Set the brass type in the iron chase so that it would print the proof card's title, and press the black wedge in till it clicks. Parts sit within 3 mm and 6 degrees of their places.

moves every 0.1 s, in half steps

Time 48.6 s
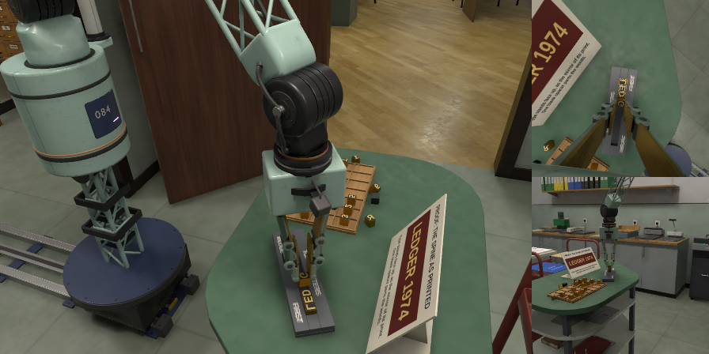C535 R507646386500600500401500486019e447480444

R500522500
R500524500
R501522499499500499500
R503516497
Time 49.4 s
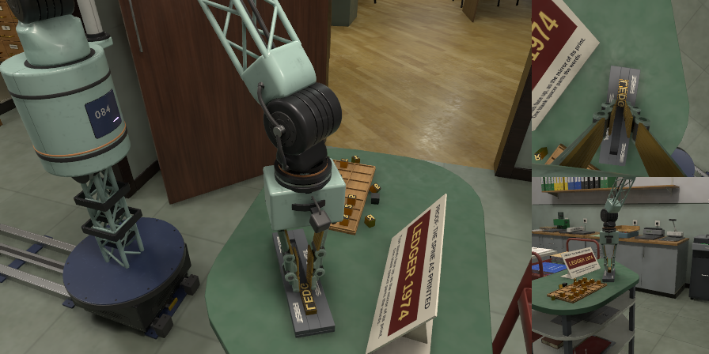C535 R508653385500600500401500486019e449484443

hold
hold
R500502500500500500511
R500502500500500500500
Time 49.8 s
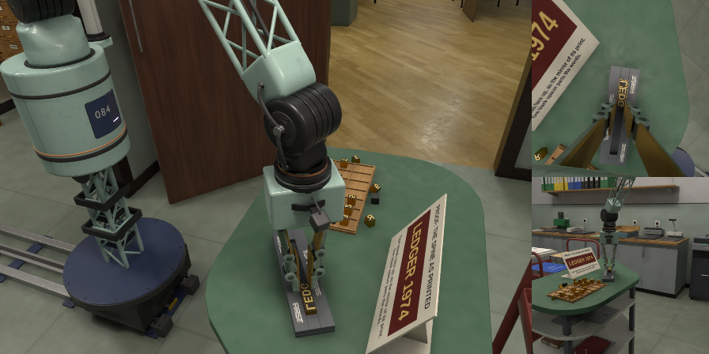C535 R508653385500600500401500486021e449484443

hold
hold
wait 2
R500488500
R500476503
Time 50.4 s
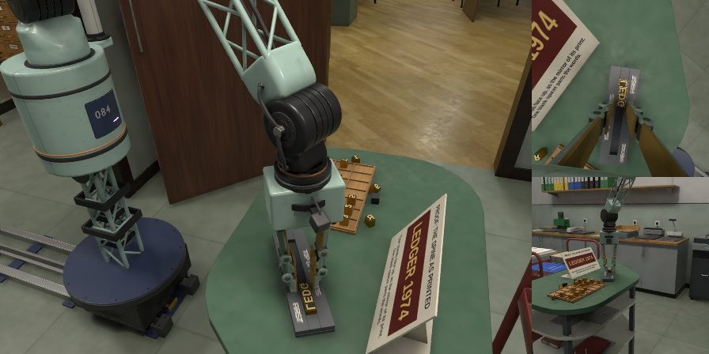C535 R508653385500600500401500486030e448484443

R504462522500504500500
R512456550500508500500
R519458584500510500500
R522470608501514501500
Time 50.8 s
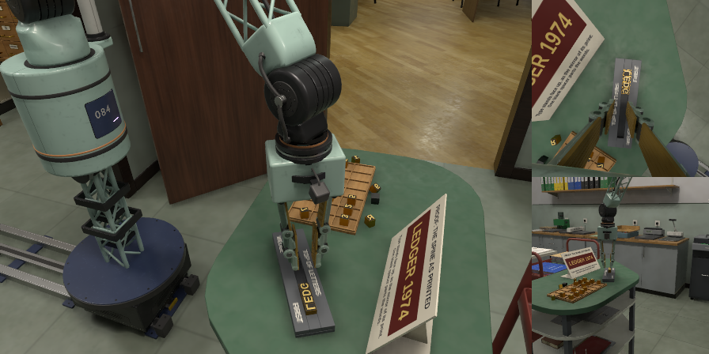C535 R510644395501600500400501490030e449474450

R523482619500516503500
R526488622501516501500
R526492625503516503500
R524496623503518503500
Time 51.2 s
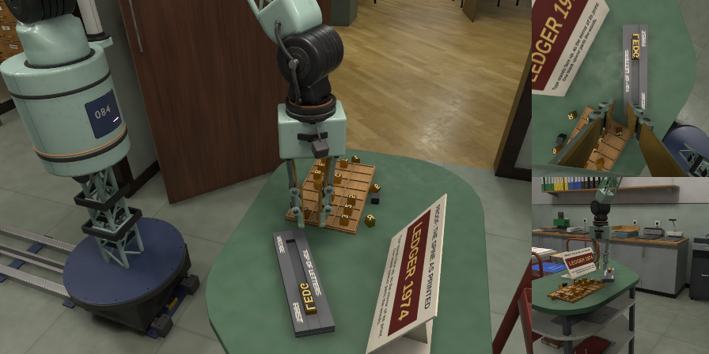C535 R514642417501600499400501501030e455465465

R524500623504518501500
R524502623504516501500
R524504623504516501500
R527506623504516501500
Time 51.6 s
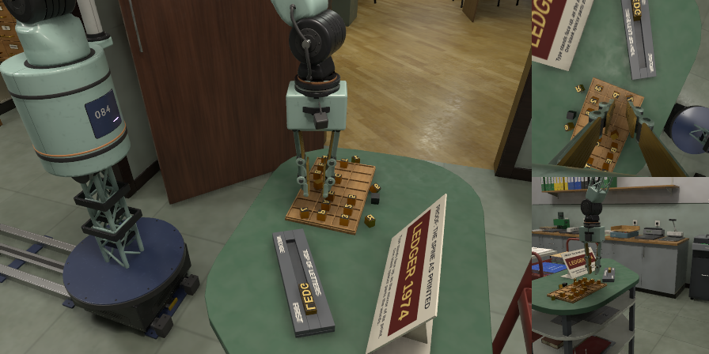C535 R520642447500600499401501516030e461460481

R524506620503516500500
R524510620503516500500
R526514622503518500500
R524516618504516501500
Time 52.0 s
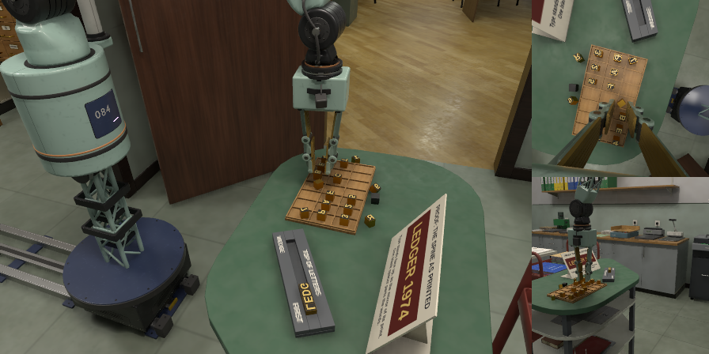C535 R526644473500600498404501528030e468458497

R522518602504514501500
R516520581503512500500
R510520552
R506516529503504500500
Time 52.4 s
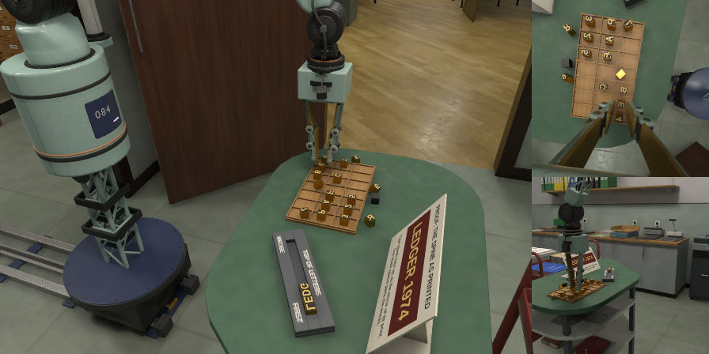C535 R529648490500600498407500536030e474461508

R504508511
R502506504
hold
hold
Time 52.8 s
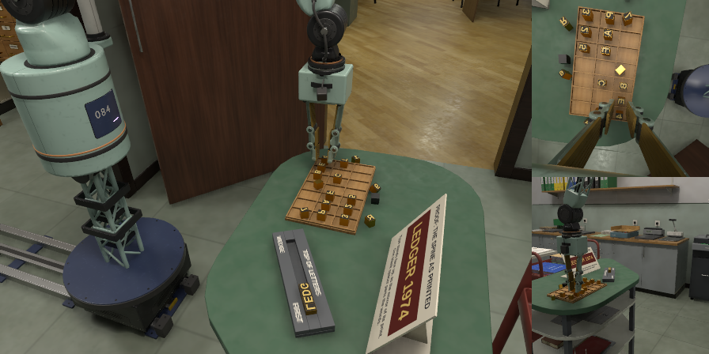C535 R530649492500600499407500537030e474462509

hold
R499504501
R499508501
R500516500
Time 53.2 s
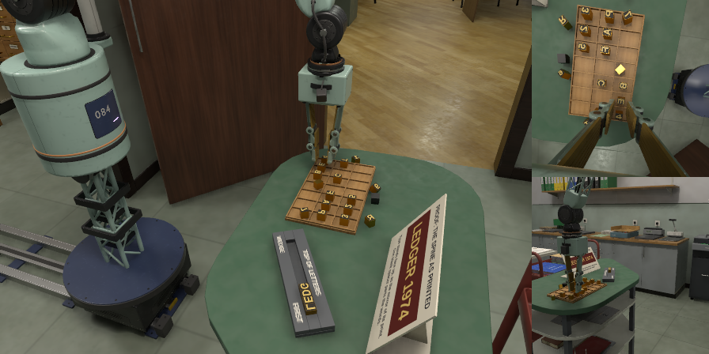C535 R530650492500600500407500537030e475462509

R499520499
R500520500
R500512500
hold
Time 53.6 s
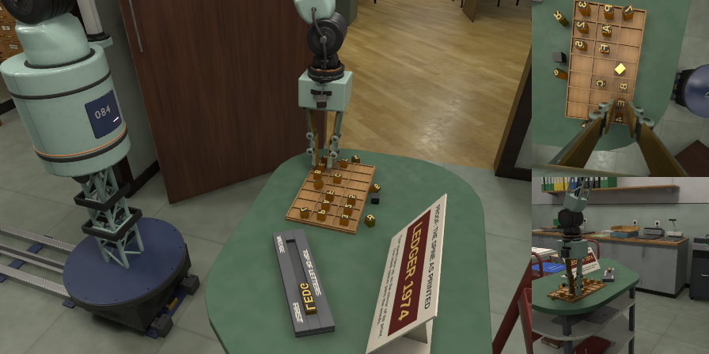C535 R530654492500600500407500537030e476465508

hold
R500500500501500499470
hold
R500500500500500500500
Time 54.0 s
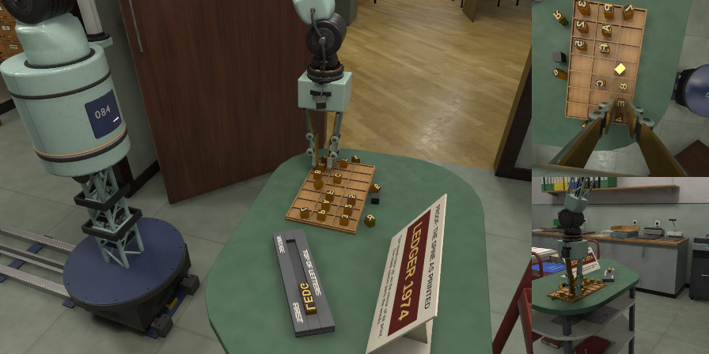C535 R530654492500600500407500537026e476465508

hold
R500500500
hold
hold
hold
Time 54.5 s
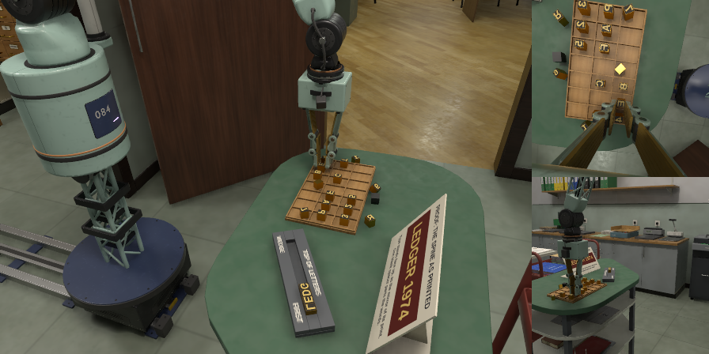C535 R530654492500600500407500537019e476465508

R500486500
R498472496
R494456471500496500500
R486452440500490500500
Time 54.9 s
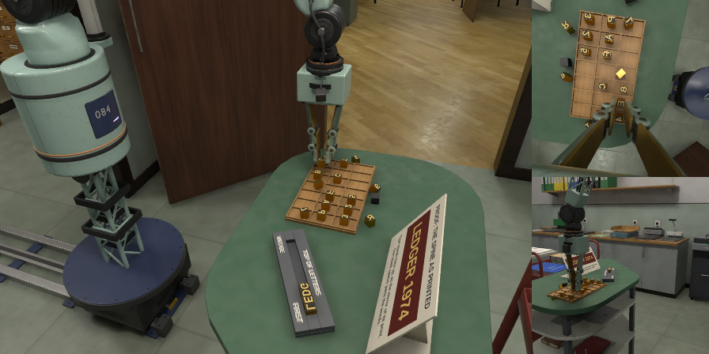C535 R529647488501600499406501535019e473461507

R480458405501486501500
R476468382501484501500
R472480371500482503500
R471488370499482501500
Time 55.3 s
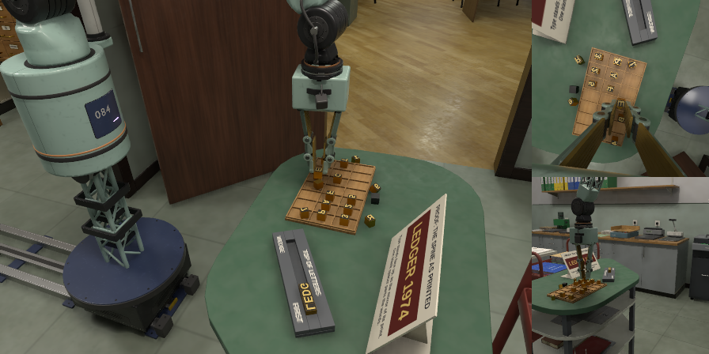C535 R523641464500600502403500523019e466458492

R471492370497482500500
R471496370496482499500
R471498370496480499500
R472500368496480499500
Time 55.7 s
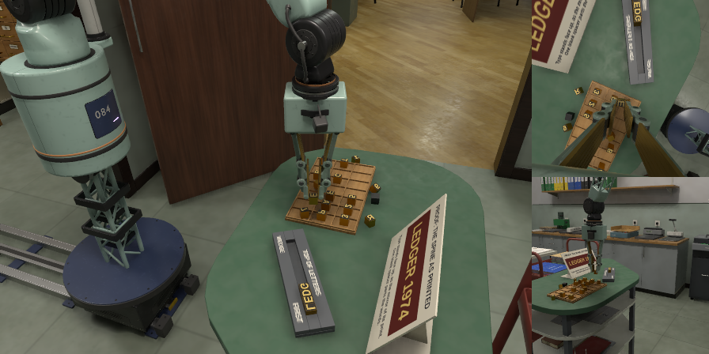C535 R518640439500600502401500510019e458460475

R472502368497482500500
R471506370497482500500
R471510370496482499500
R474512373496482499500
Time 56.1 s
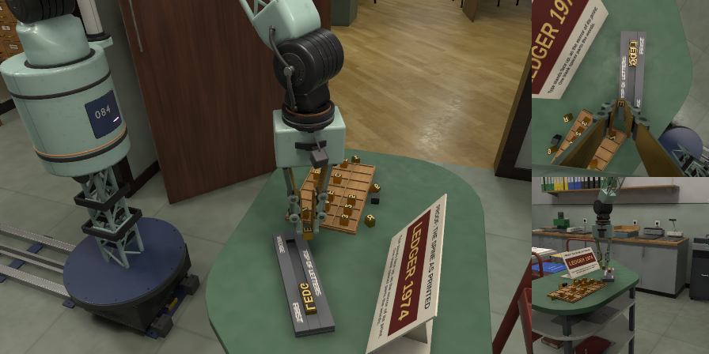C535 R511641408500600502400500495019e452467459

R478516387496484499500
R482520406494486500500
R485520439494492500500
R492516466496496499500
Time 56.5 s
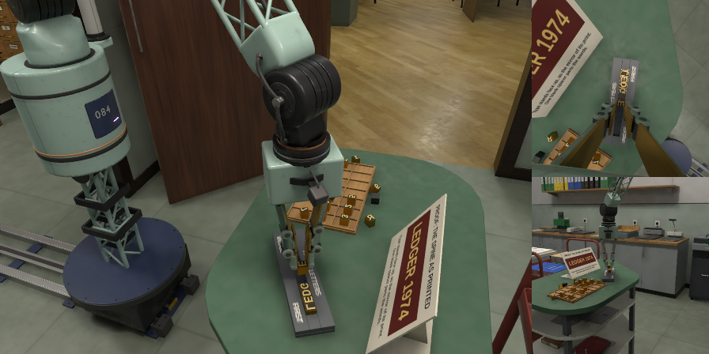C535 R507645392499600502401500486019e447476447

R499510486496498499500
hold
R501500501
hold
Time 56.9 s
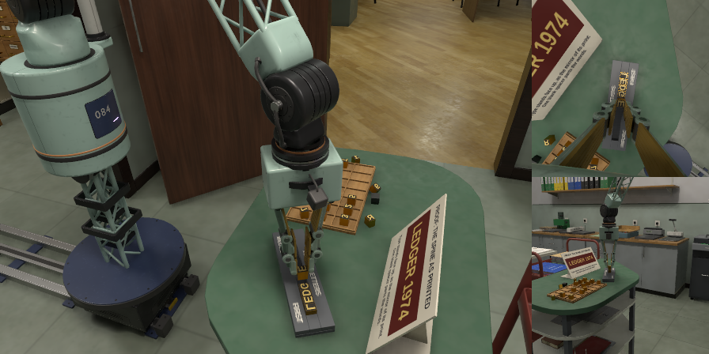C535 R507646390500600500401500485019e447477446

hold
R500506500
R501512499
R501522499
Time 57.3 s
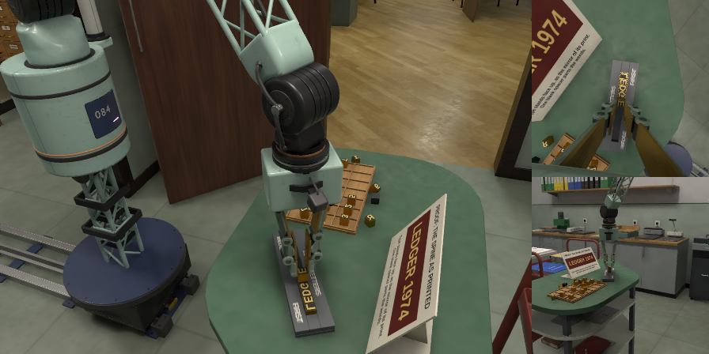C535 R507648389500600501401500486019e448478446

R500524500
R500524500499500499500
R500518500
R500514497
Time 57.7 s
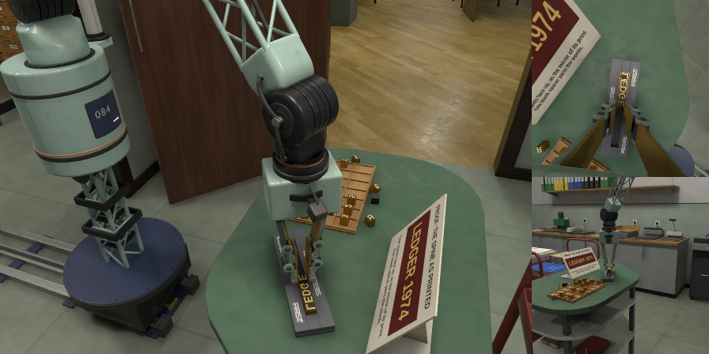C535 R507652389500600500401500486019e449481445

R500510497
R500506497
hold
hold
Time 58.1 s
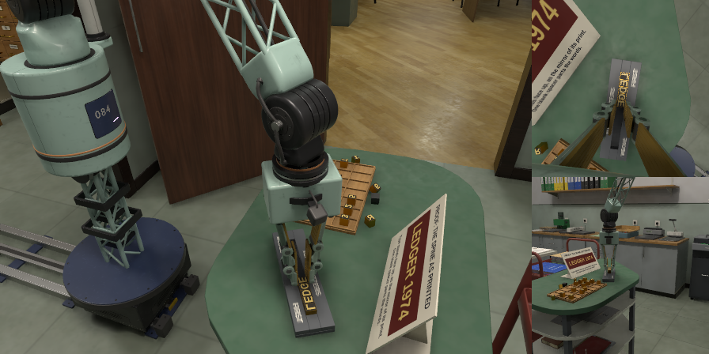C535 R507653389500600500401500485019e449482445

R500502500500500500511
hold
hold
hold
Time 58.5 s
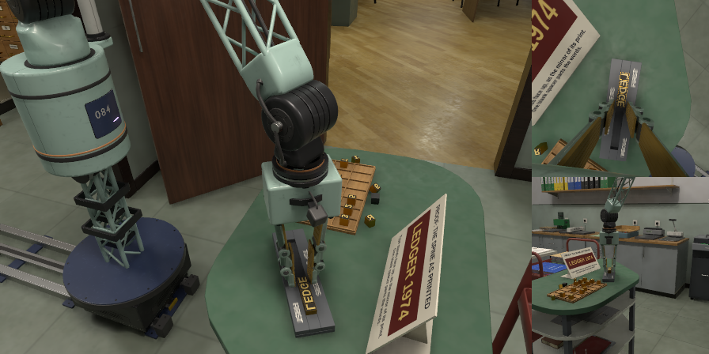C535 R507654389500600500401500485030e449483444

hold
hold
R500488500
R503476503500502500500
R514460515500512500500
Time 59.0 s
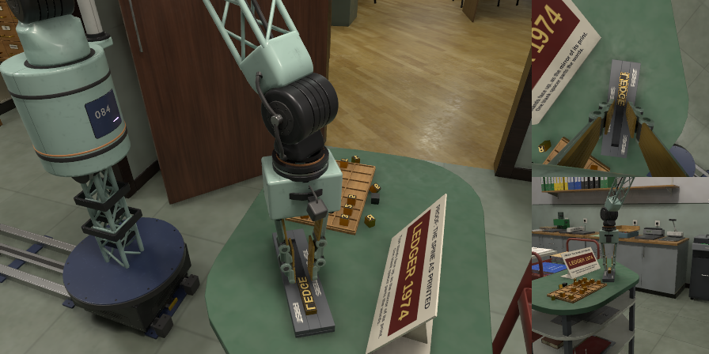C535 R507651389500600500401500486030e448481445

R530456532500526500500
R550464552499546501500
R566476567500560503500
R574492576501566501500
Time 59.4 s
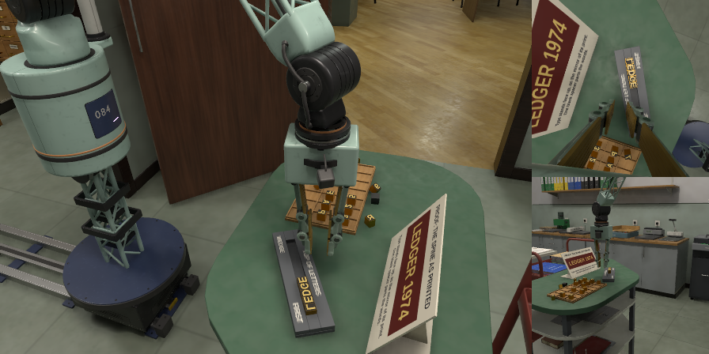C535 R517644399500600500401500517030e453476454

R574500579501566501500
R573506581500568500500
R574510579501568499500
R574514576501566499500
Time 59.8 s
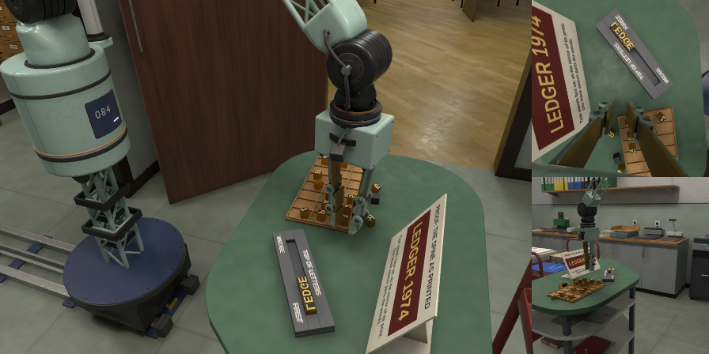C535 R533644416499600500422500563030e463478465

R571518574501564499500
R562522566501556499500
R549522554500546497500
R532520534500530497500
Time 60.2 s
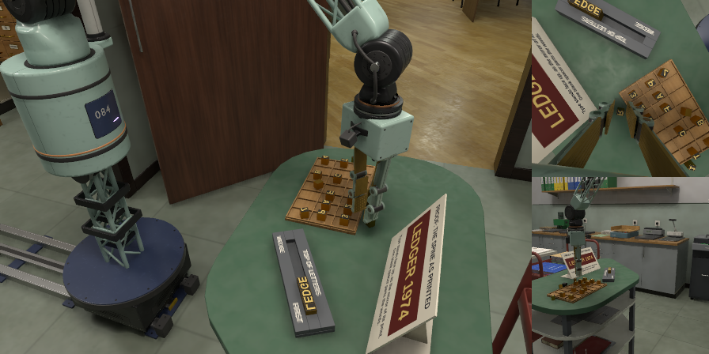C535 R547649431499600499457500590030e471484474

R517518517500514497500
R506512505503504497500
R503504503503502497500
hold
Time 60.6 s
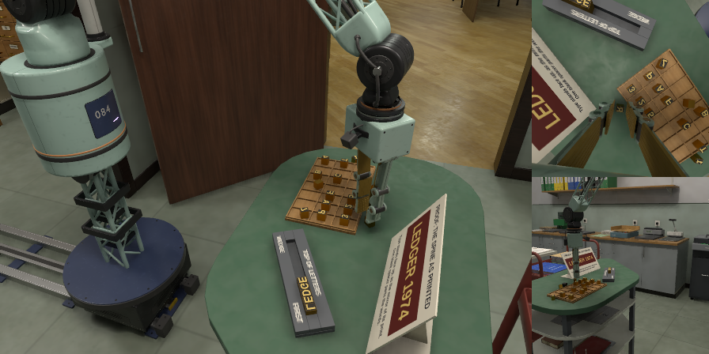C535 R548651432500600500461500592030e473486474

R500500500
hold
hold
hold
R500504500
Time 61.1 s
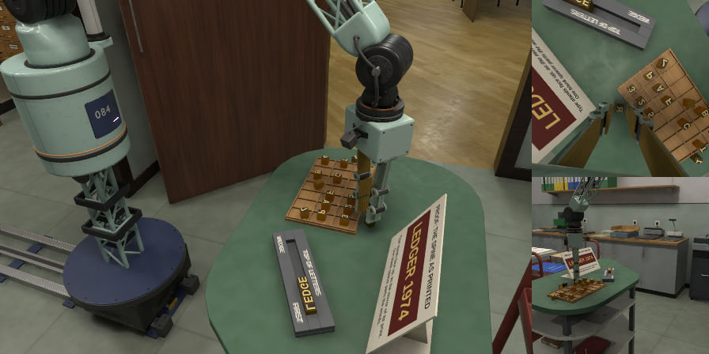C535 R548651432500600500461500592030e473486474

R500508500
R499516501
R499520501
R500518500
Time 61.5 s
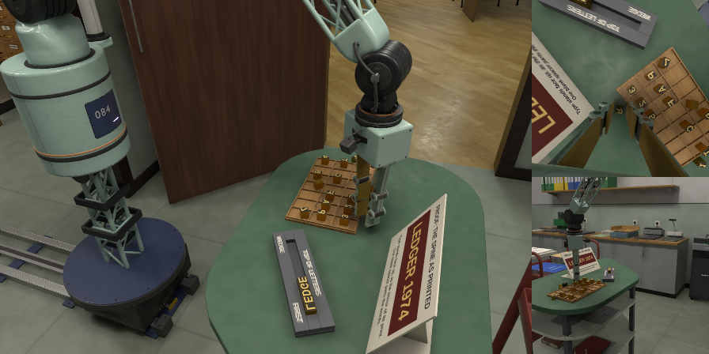C535 R548655433500600500461500592030e474488474

R500510500
R499504499
R500502500500500500470
hold
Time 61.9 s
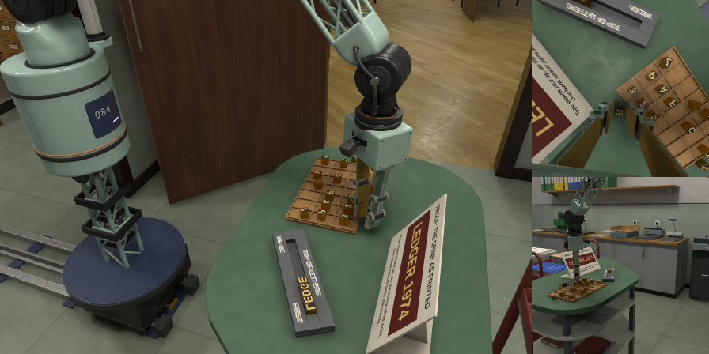C535 R548655432500600500461500592030e474489474

hold
hold
hold
hold
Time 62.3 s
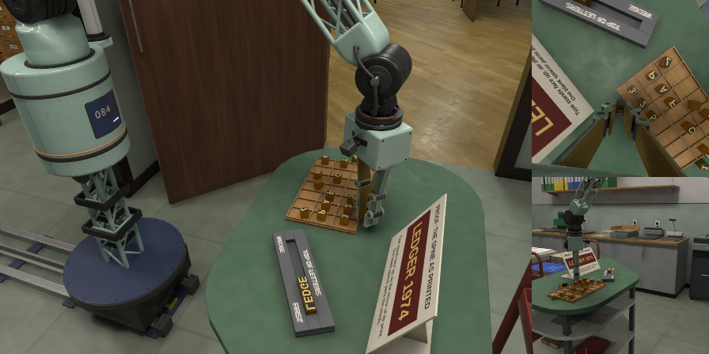C535 R548655432500600500461500592019e474489474

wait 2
R500488500
R497472497500502500500
R482456484500520500500
R465450467500542500500
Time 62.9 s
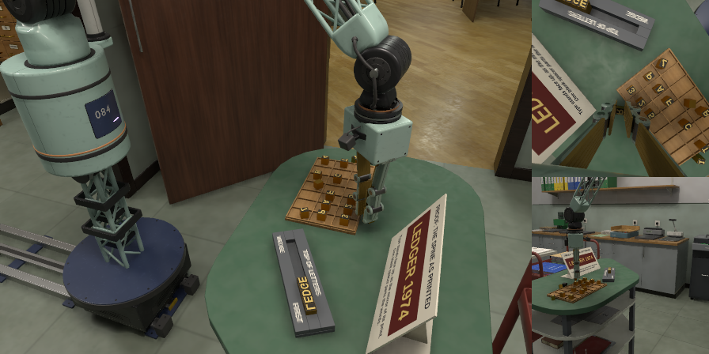C535 R547651431500600500466500594019e472485474

R447456451501566501500
R434468439501582501500
R429480432501588501500
R429486432501588501500
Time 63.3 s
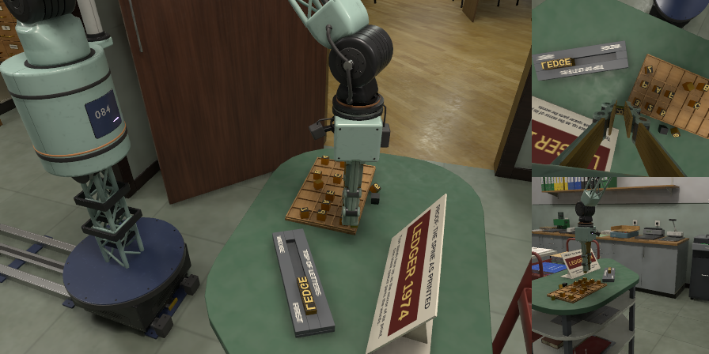C535 R534643419501600500522500598019e463476466

R428490433500590503500
R428496433500590503500
R429500432500590503500
R429504432500586503500
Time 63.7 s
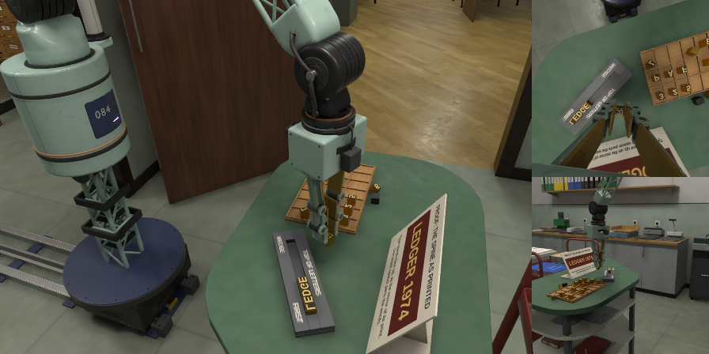C535 R519642405501600501578499563019e454473456

R437508441500578503500
R449510452499564501500
R467514468497544503500
R481514483497524503500
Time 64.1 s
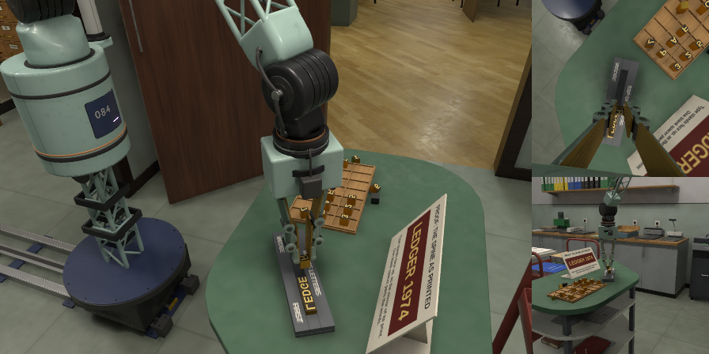C535 R508644395501600501597499522019e448474449

R491510492499510501500
hold
hold
R500500500499500501500
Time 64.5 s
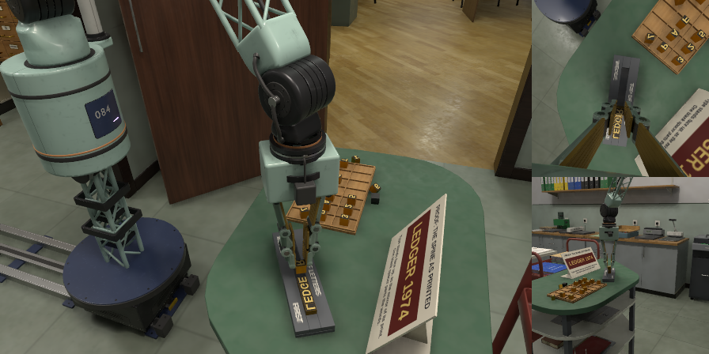C535 R506646393500600501599500515019e448475448

R500500500
hold
hold
hold
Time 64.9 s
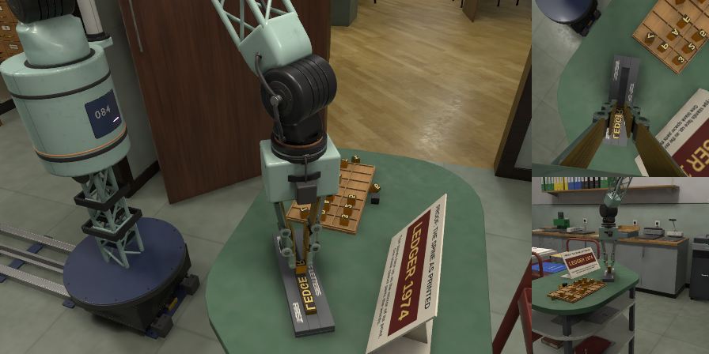C535 R506646393500600500599500515019e448475448

R500506500
R500512500
R500520500
R500524500
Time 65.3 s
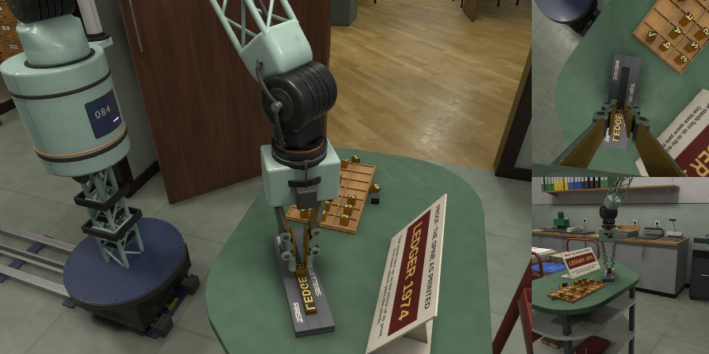C535 R506648394499600500599501515019e449477448

R500524497499500499500
R500518497
R500514497
R500510497
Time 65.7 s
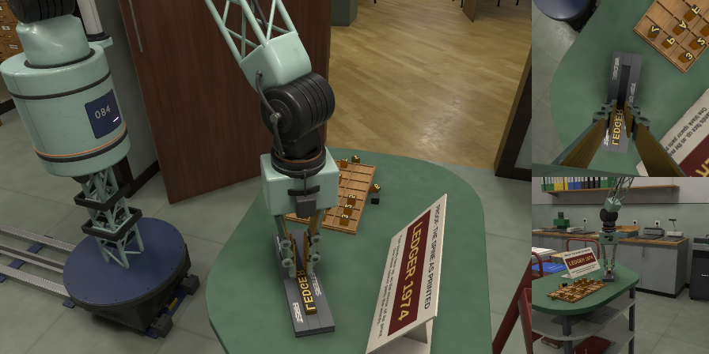C535 R507652393500600500599500515019e449479447

hold
R500502500
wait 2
R500502500500500500511
hold
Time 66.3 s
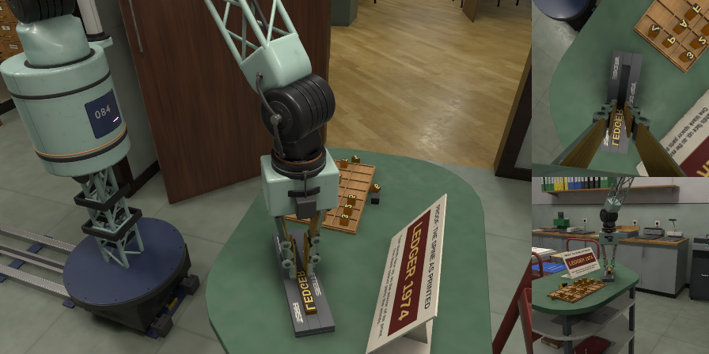C535 R507653393500600500599500515019e449480447

hold
hold
hold
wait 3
R500486500
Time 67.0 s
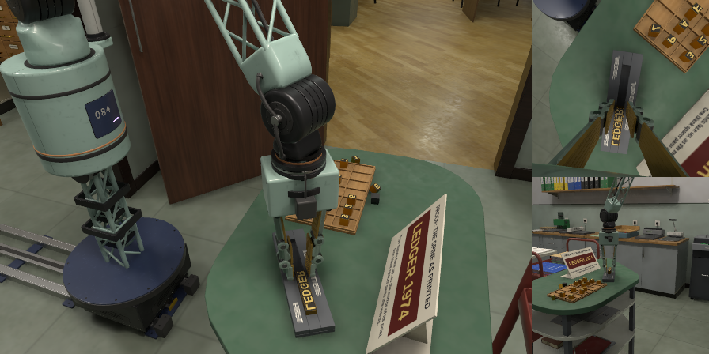C535 R507653393500600500599500515030e450480447

R502472504
R507454528500496500500
R515450559500492500500
R523458595501488501500
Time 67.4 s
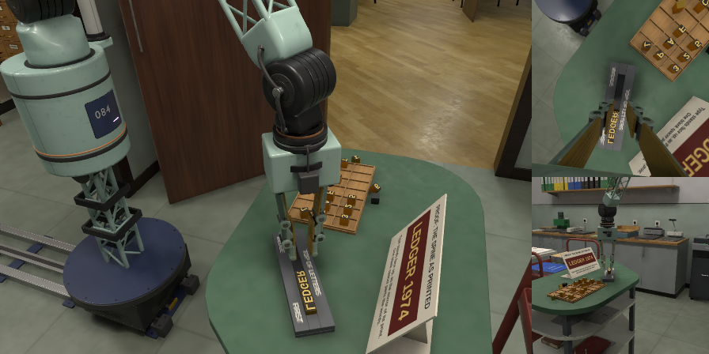C535 R509644401501600499598499519030e449472452

R531472619501484501500
R535488630501482501500
R534494634501480501500
R532502633503480503500
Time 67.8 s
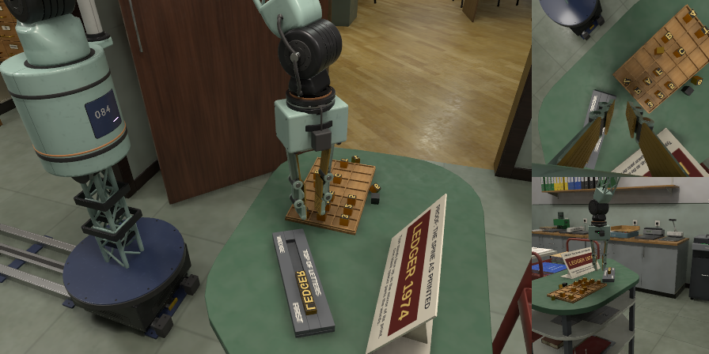C535 R516641429501600499595500532030e455463468

R533506631503482503500
R533512631504482501500
R532518627503482500500
R528524613503484500500
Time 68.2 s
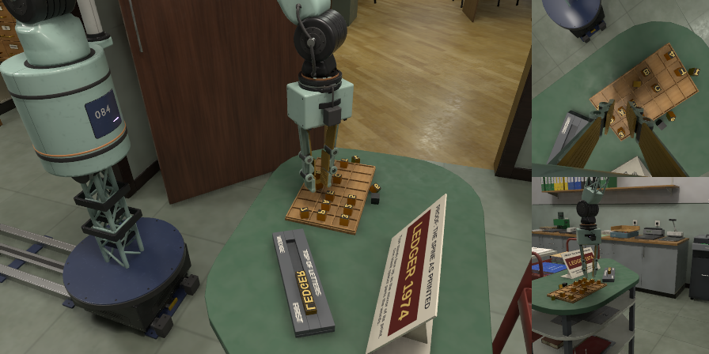C535 R523644456500600498590501544030e464461484

R523526595503486500500
R515524561504492501500
R509520532504496501500
R504512511
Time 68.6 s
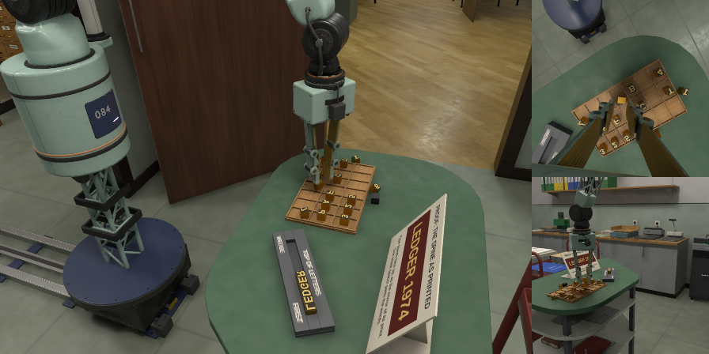C535 R526649467499600499587501549030e469463493

R502506504
hold
R500500500501500499500
hold
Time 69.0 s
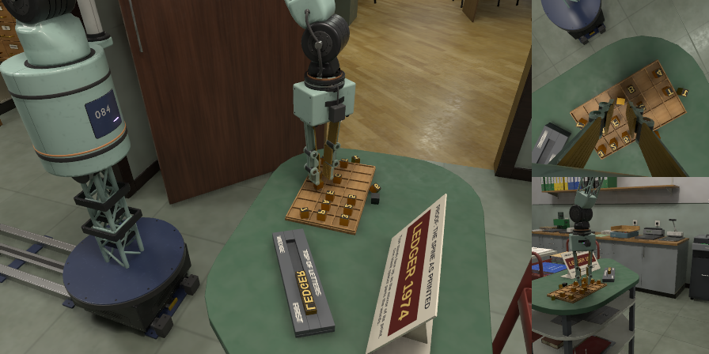C535 R526649468500600500587500549030e470464492

R500500500
hold
hold
R500504500
R500510500
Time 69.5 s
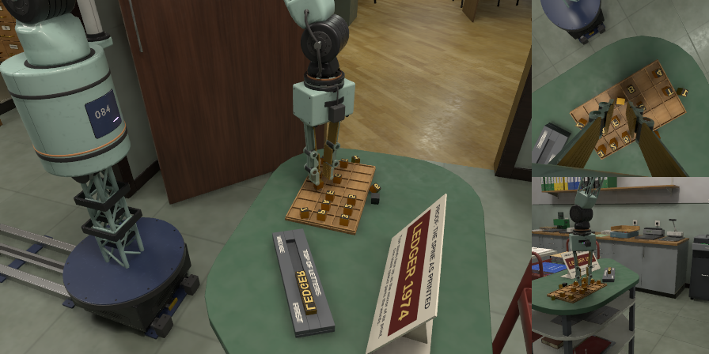C535 R526649468500600500587500549030e470464492

R500516500
R500520500
R500518500
R500514500
